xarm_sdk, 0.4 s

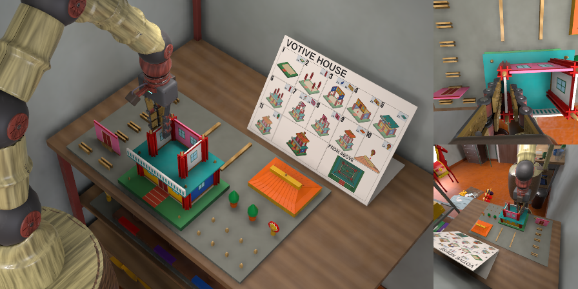R 541 79 178, 0 0 -100, -7 -100 0, 16. Base. Camera -306 -777 1461, 52 41 -75, 62 -78 0
arm.set_servo_cartesian([541.3, 79.5, 178.3, 180.0, -0.1, -3.9])
arm.set_gripper_position(103)
base.move(0.0, 0.0, 0.0)

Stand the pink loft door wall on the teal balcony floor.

arm.set_servo_cartesian([541.8, 80.1, 205.5, 179.9, -0.1, -3.6])
base.move(0.2, 0.1, 0.0)
